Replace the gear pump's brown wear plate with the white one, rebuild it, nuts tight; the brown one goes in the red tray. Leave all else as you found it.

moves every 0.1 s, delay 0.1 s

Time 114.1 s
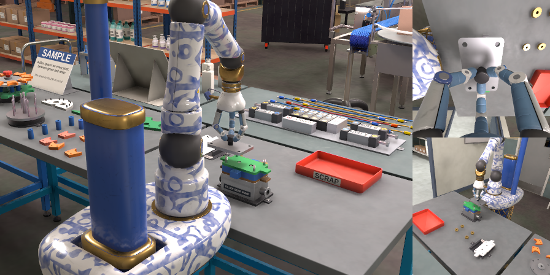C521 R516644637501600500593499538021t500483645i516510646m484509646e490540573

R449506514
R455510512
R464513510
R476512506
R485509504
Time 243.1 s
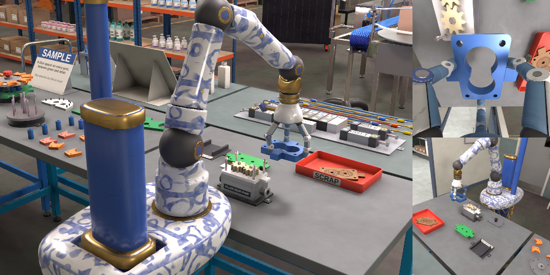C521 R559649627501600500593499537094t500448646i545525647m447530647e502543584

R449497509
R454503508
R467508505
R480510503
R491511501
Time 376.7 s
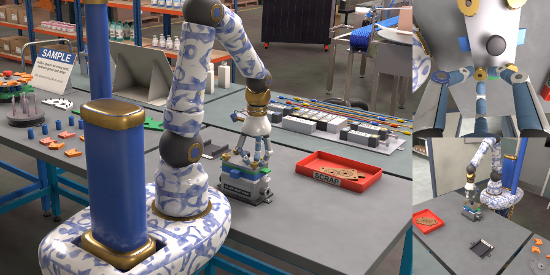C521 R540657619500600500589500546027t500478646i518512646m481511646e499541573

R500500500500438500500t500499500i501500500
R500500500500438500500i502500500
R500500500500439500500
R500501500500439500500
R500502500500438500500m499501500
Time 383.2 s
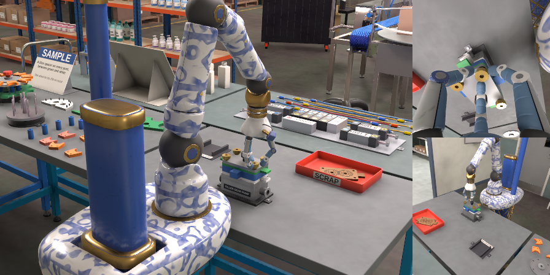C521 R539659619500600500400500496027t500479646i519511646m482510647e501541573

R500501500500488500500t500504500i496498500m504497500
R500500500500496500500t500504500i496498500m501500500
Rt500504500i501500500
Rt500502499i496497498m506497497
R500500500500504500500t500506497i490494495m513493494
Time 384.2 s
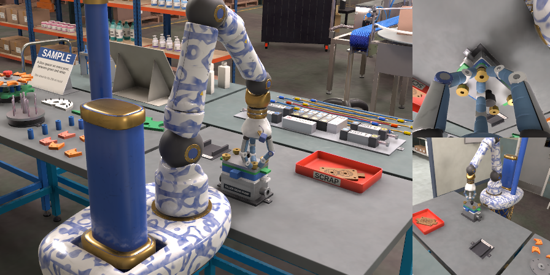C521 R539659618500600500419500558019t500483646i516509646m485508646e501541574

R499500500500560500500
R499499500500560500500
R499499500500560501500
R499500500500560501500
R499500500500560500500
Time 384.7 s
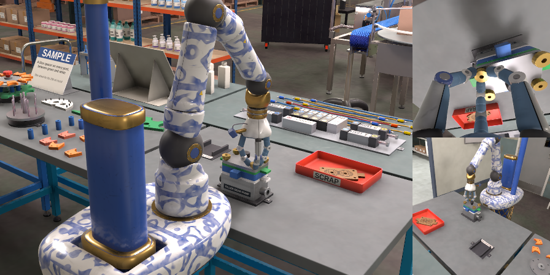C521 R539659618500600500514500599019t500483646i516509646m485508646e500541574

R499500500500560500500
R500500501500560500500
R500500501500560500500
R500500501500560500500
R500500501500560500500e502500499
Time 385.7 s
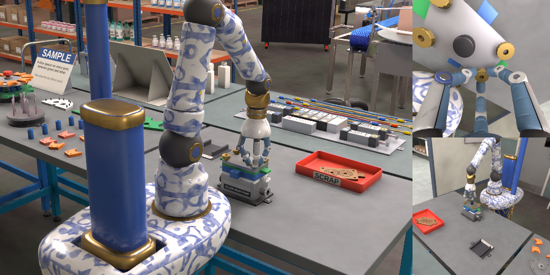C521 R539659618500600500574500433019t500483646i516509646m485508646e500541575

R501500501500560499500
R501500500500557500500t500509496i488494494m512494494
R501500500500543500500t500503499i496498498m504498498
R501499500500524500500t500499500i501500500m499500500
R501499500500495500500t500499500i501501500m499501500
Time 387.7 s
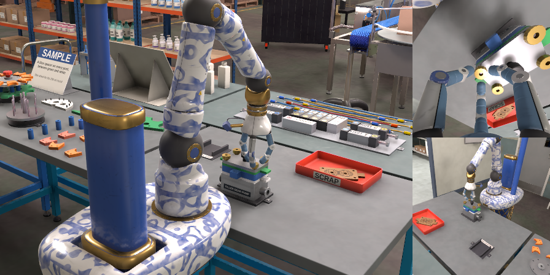C521 R539657618500600500509500600030t500477646i520512646m480511646e499541573

R500502500500438500500
R500502500500438500500
R500502500500439500500
R500502500500439500500
R500502499500439500500
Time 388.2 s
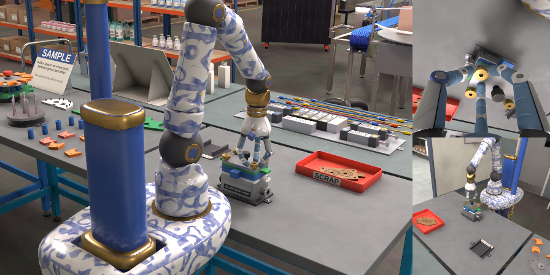C521 R539658618500600500414500551030t500477646i520512646m480511646e501541573

R500502500500441500500t500502500i498499500m502499500
R500502500500456500500t500504500i496498500m504498500
R500502500500473500500t500504500m503499501
R500501500500487500500t500504500i496498500m503498500
Rt500504500i496498500m499501500
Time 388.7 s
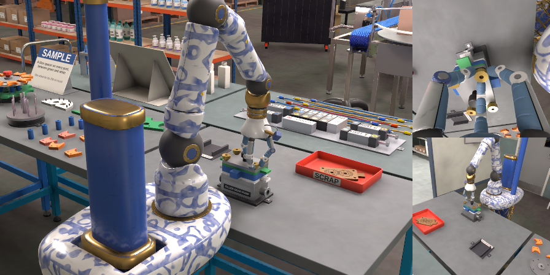C521 R539659618500600500401500486023t500481646i517510647m483510647e502541573

Rt500502500i500499500m501500500
Rt500504498i494496497m508496497
R500500500500504500500t500508496i489493494m514493494
R499500500500523500500t500510495i486491492m516491492
R500500500500545500500t500513494i483490490m518490490
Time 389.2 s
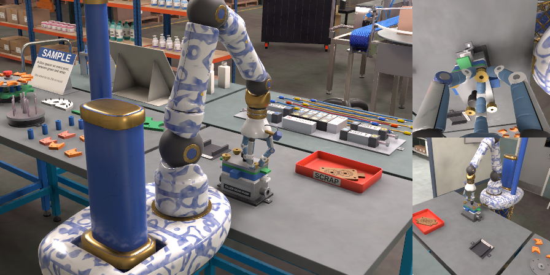C521 R539659618500600500400500498020t500482646i516509646m485509646e502541573

R500499499500556500500t500515492i479489488m520488488
R500499499500558500500t500517491i477488486m522487486
R500500499500558500500t500519489i475487483m524485483
R500499500500558500500t500521488i473485481m527484481
R499499500500558500500
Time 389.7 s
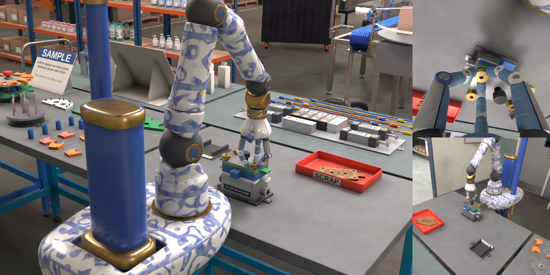C521 R539659618500600500448500585019t500483646i515509646m485508646e501541574

R499499500500558500500
R499499500500558500500
R499499500500558501500
R500499500500558501500
R500499500500558500500
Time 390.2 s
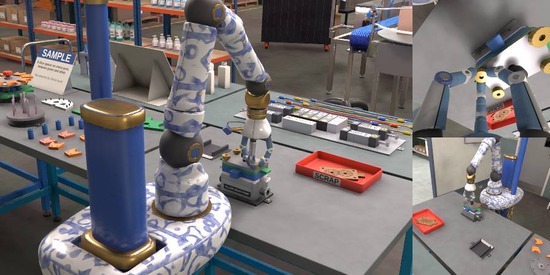C521 R539659618500600500548500588019t500483646i515509646m485508646e500541575

R499499500500558500500
R499499500500557500500
R500499501500554500500
R500499501500551500500
R500499501500549500500i471488481m525483482
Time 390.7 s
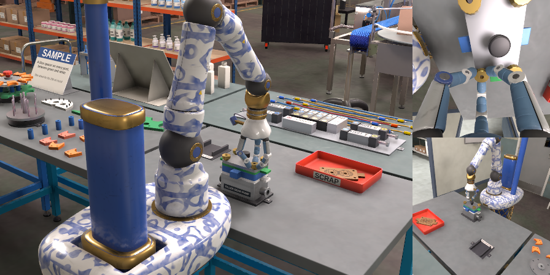C521 R539659618500600500600500508018t500483646i517507646m487510646e499541575

R500499501500548500500
R500499502500548500500i468491480m521481482
R501499502500546500500
R501499501500536500500t500518491i470496484m517479485
R501499499500524499500t500514493i475502489m513477488
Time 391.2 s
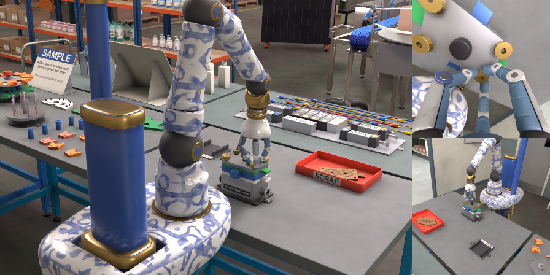C521 R539660619499600499575500434018t500484645i517500645m490515645e499541576

R501499499500518499500t501516491i472503486m514473485
R501499499500517500500t501519489i469503484m516470482
R500500500500500500500t501520489i467504483m517469481
Rt501520488i467505483m516468480
Rt501520489i467505483m516467480
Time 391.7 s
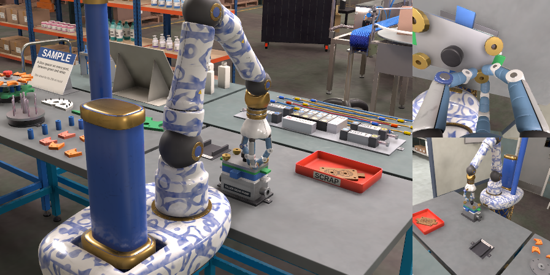C521 R539660619500600499566500425018t500484645i516501645m489515645e499541576

Rt501520489i467506483m516466480
hold
Rt501519490i468505484m517467480
Rt501509495i484500493m512484491
Rt500499500i500499500m501500500
Ri501501500m499500500
Rt500499500i501502500m498500500
Rt500499500i500503500m497500500
Rt500497500i501503500m496501500
Rt500494500i504507500m493500500
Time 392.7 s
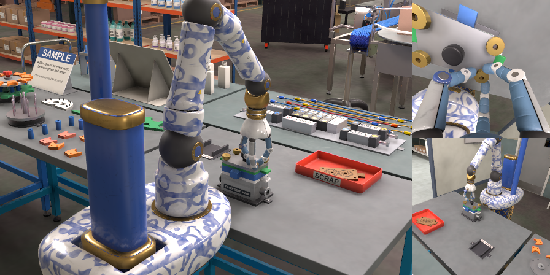C521 R539660619500600499566499425023t500481645i519501645m487516646e499541576

Rt500494501i505508501m493498501
Rt500496501i503510501m494497501
Ri501506502
R500495500i499503501m498498500
R500489500t500499500i500501500m498499500
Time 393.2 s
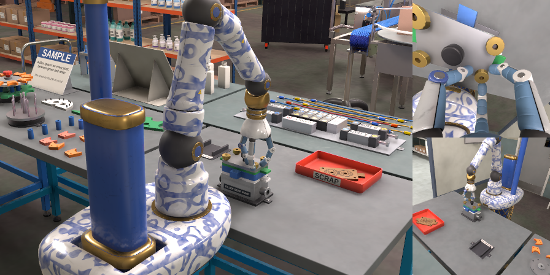C521 R539660619500600499566499425034t500475646i523512647m479514647e499541576

R500482500t500493500i505504500m494503500
R500476500t500488500i510506500m489506500
R498469502t500484500i514509500m485508500
R496464505t500488500
R494468506m493504500
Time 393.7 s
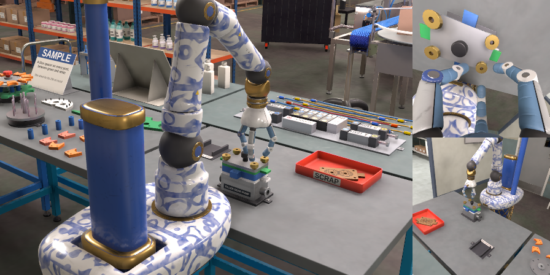C521 R539647619500600500566499425060t500462647i533519647m467519647e493539568

R495478506
R495483506
R494483508
R490478511
R486474515
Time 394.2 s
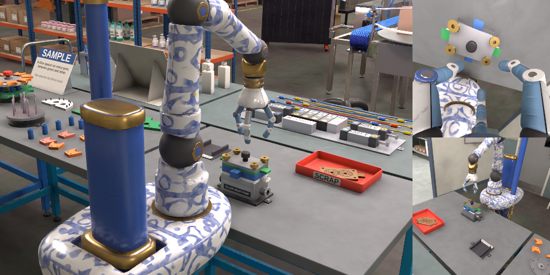C521 R535635623500600499566499425069t500457646i537522647m463521647e490539565

R487477515
R491486511
R495494506
R498498502
hold
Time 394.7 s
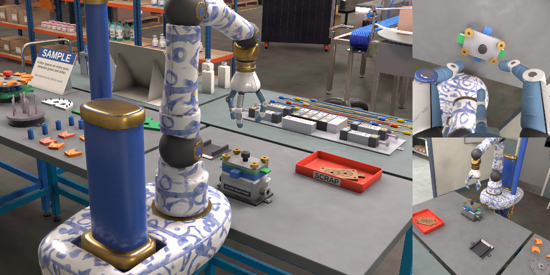C521 R530627628500600499566499425070t500457646i537522646m463521647e489539564

R500500500
hold
hold
hold
hold
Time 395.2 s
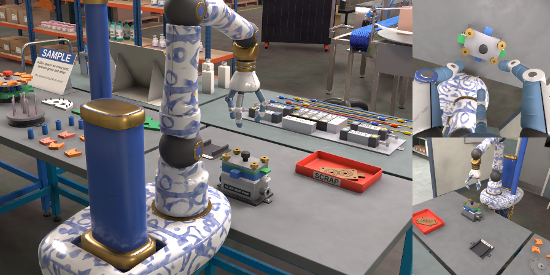C521 R530627628500600499566499425070t500457646i537522646m463521647e489539564

hold
hold
hold
hold
hold
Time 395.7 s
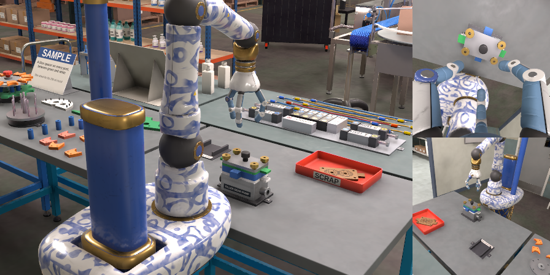C521 R530627628500600499566499425070t500457646i537522646m463521647e489539564

done
